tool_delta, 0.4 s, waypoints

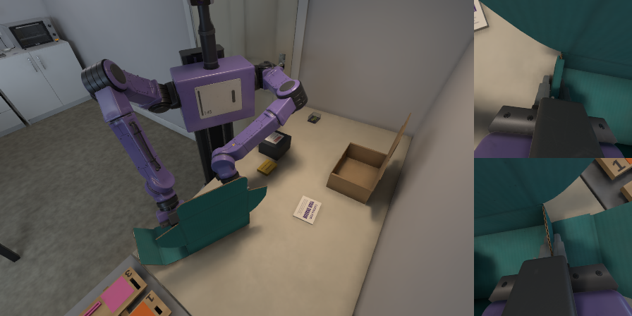R -220 696 365, 28 82 -50, -87 0 -48, 7. L -17 698 470, 29 88 -38, -87 7 -49, 16. Base. Camera 725, -4 68 74, 100 6 0

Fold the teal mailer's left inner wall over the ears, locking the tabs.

R496501506500498500493 L492500519501503501496 B500500500
